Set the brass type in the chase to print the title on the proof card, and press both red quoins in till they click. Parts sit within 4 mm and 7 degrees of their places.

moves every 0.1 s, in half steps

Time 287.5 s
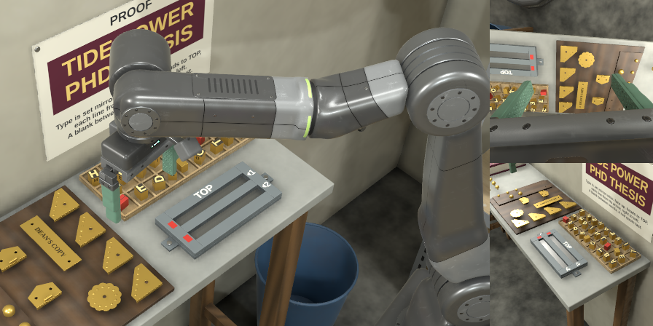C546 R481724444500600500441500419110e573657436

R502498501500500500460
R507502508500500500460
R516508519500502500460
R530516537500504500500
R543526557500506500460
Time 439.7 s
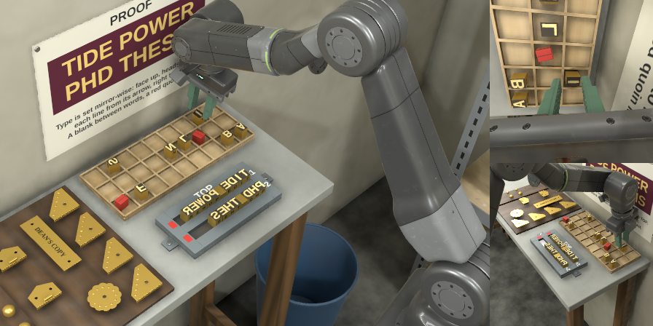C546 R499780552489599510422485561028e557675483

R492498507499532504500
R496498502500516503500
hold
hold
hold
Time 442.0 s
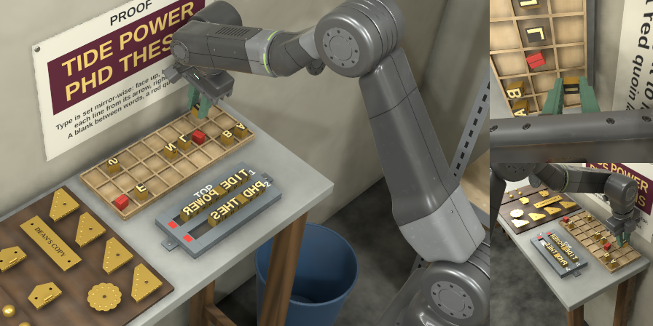C546 R499780552489599511429484569021e556676483

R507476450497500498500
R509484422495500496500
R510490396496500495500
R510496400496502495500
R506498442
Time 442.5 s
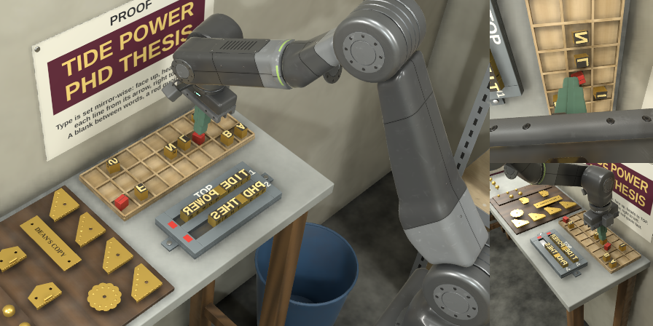C546 R500776532492599508429489570000e561668472

hold
hold
R500500510500500500528
R500502523502500501500
R497506548502502501500
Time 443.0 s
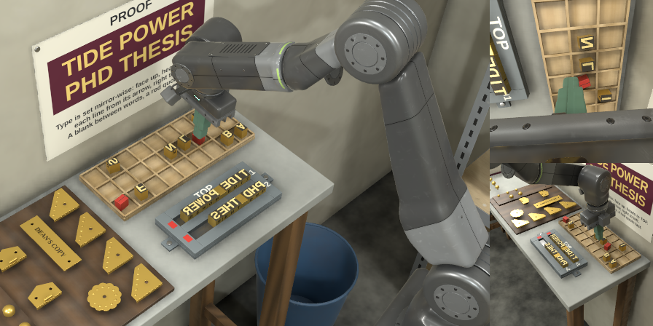C546 R500777532493599508430489570000e560668472

R494508565500502503500
R492512574502502504500
R493510572502504504500
R497506555
R499504534
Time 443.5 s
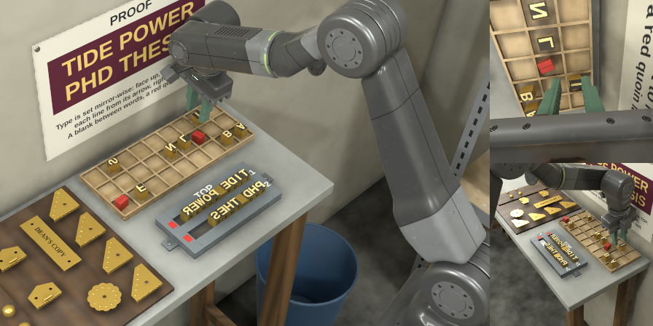C546 R498779550491599509432487572028e556675482

R499500514
hold
R501498498
R501500498502500501500
hold
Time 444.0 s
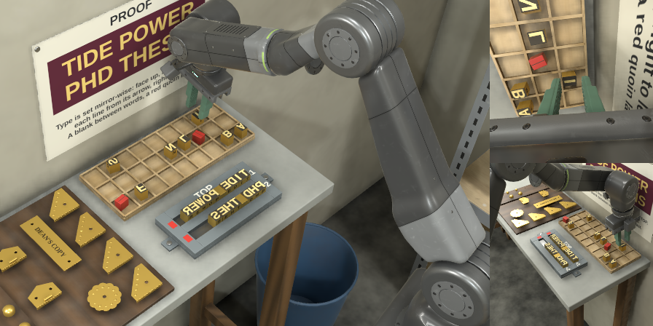C546 R498780552490599510432486572028e556676484

R501498498
hold
hold
R501512498500502500500
R501526498500504500500
R501528498500504500500
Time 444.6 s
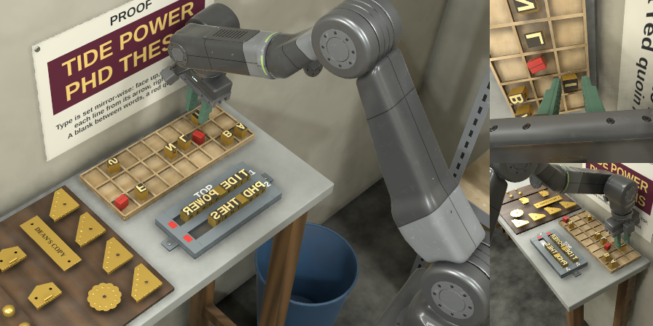C546 R498783552490599510433486573028e555677484

R501520498
hold
hold
R500498500
hold
R501500498500500500472
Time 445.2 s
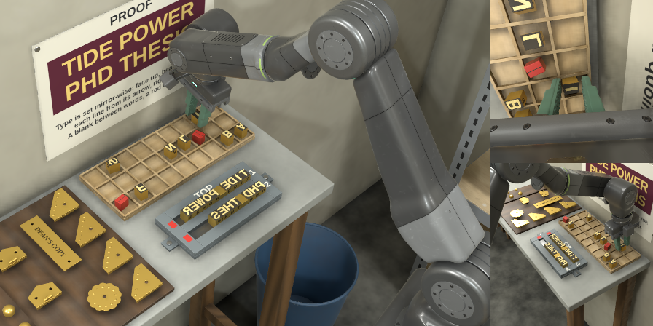C546 R498785552490599510434486573028e554678485

hold
hold
hold
R500496500
R501476498
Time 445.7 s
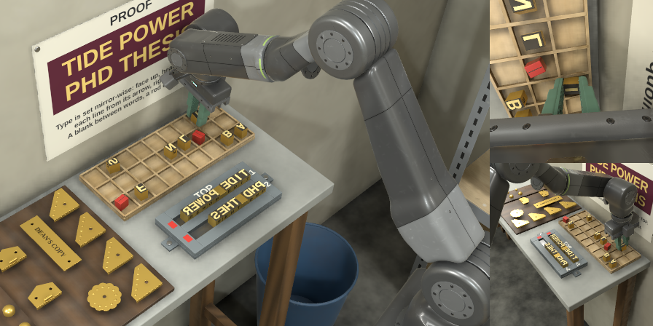C546 R498785552490599510434486573020e554678485

R502456497
R505458484
R505472464500500497500
R506482435498498496500
R510486410495498496500
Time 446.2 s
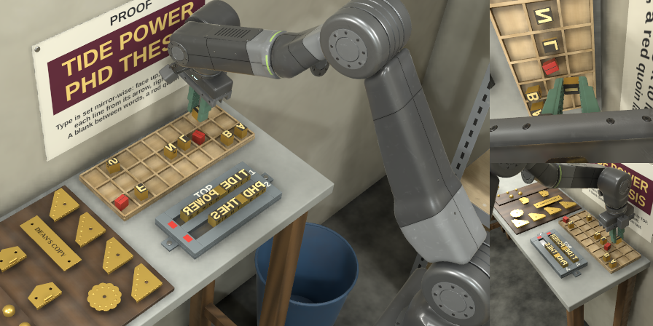C546 R499777544492599510433487573020e558673479

R514490391495498496500
R515496379494498495500
R514500374494498495500
R514500374494498495500
R514498374495498494500
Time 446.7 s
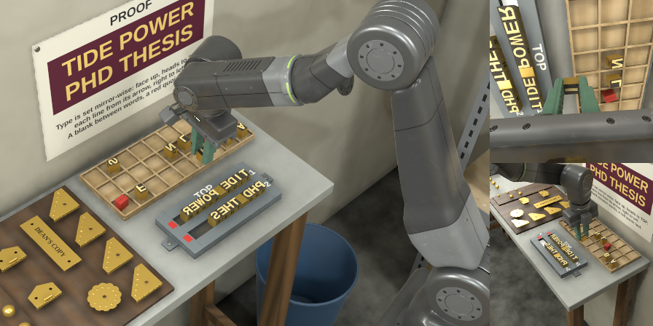C546 R502776513495600505431493572020e564664463

R515498376495498494500
R515504386494498495500
R512508400494498495500
R509508427
R506508452
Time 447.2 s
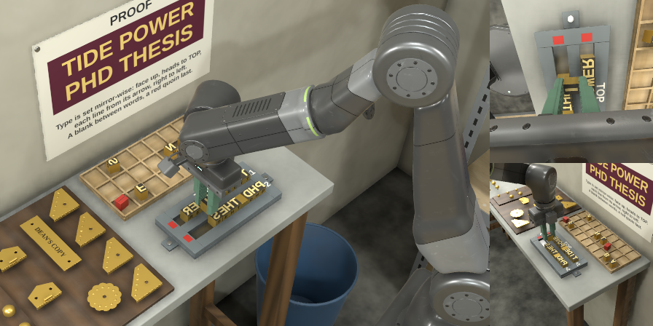C546 R505778485500600501430499571020e568660451

R505504476497500500500
hold
R502498501
hold
R502500501
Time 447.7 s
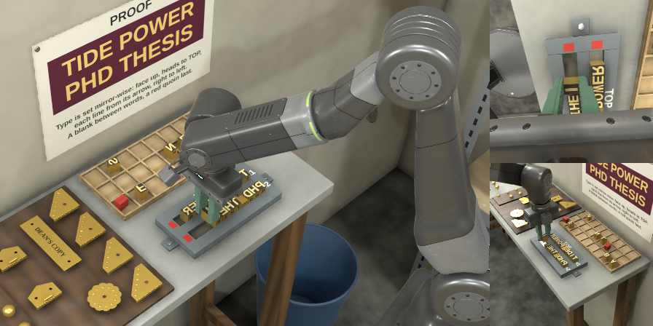C546 R506779482500600500430500571020e568659450

R502512501
R502526501
R500528500
R502522501
R506514502
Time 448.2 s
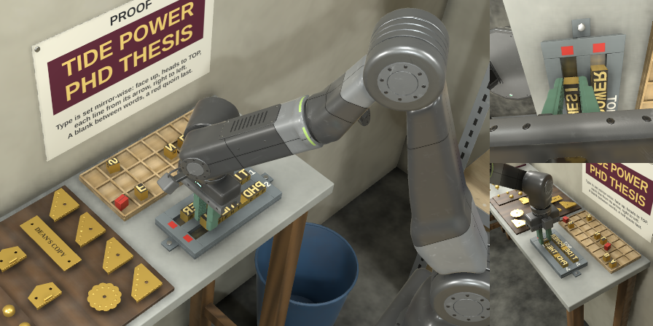C546 R505784482500600500430500571020e565661451

R506510505
R505506504
hold
R502498501
hold
R502498501500500500510
R502498501500500500507
hold
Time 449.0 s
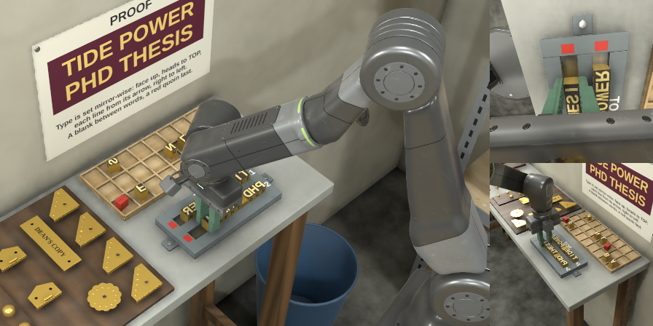C546 R506785483500600499430501571020e564662452

hold
hold
hold
R503496500
R503482500
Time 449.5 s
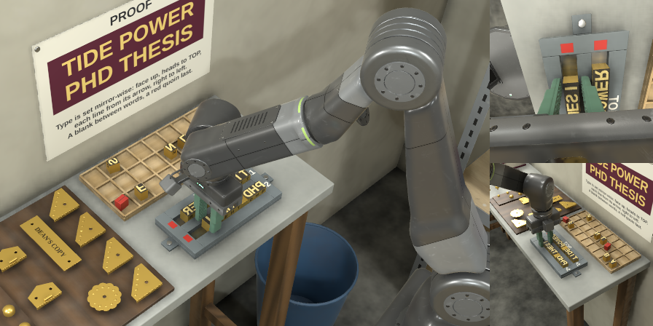C546 R506785483500600500430500571027e564661452

R499470502502498501500
R488470509502488501500
R476480519501476498500
R451486536501458498500
R430488550501440498500
